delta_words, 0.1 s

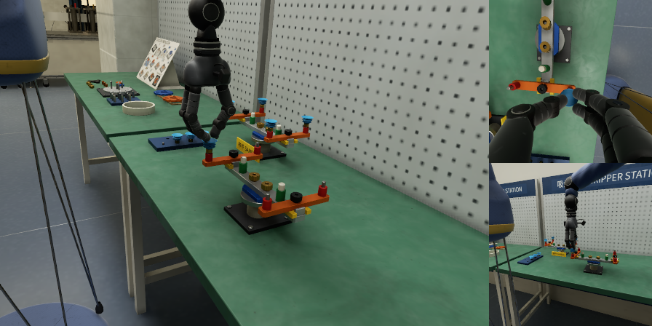R -70 264 831, 4 100 1, -86 4 -51, 8, tips 0 -17 176, 15 13 178, -15 15 178. Base. Camera 446, 2 38 92, 100 -6 0

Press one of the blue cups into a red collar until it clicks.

R up 2 away 1 close 3t500501500i500498499m500498499 B500500500
